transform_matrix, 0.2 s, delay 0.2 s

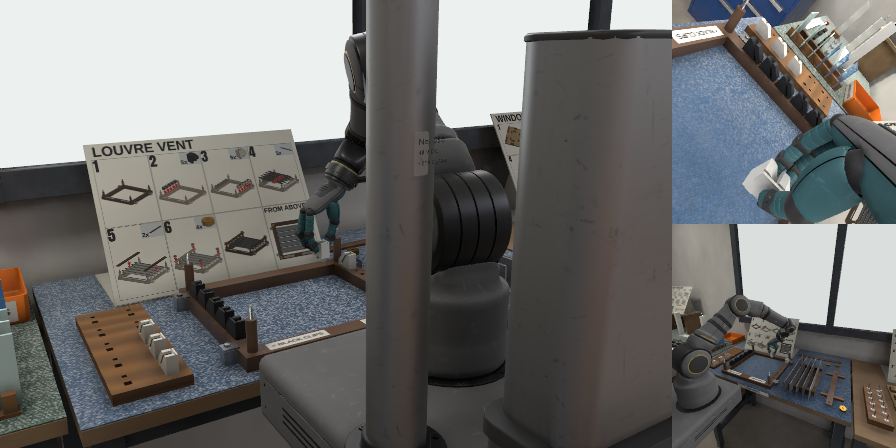R 498 -76 90, 0 0 -100, 0 100 0, 11, tips 13 27 104, 18 51 105, 3 51 105. Base. Camera -446 440 421, 83 -49 -26, -51 -86 -1
matrix: -1.000 -0.005 0.000 0.498 -0.005 1.000 0.001 -0.076 0.000 0.001 -1.000 0.090; gripper: 0.011; thumb: 0.013 0.027 0.104; index: 0.018 0.051 0.105; middle: 0.003 0.051 0.105
base: 0.000 0.000 0.000

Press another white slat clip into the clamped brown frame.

matrix: -1.000 -0.004 0.000 0.499 -0.004 1.000 -0.001 -0.158 0.000 -0.001 -1.000 0.073; gripper: 0.000; thumb: 0.014 0.040 0.100; index: 0.017 0.042 0.102; middle: 0.004 0.045 0.103
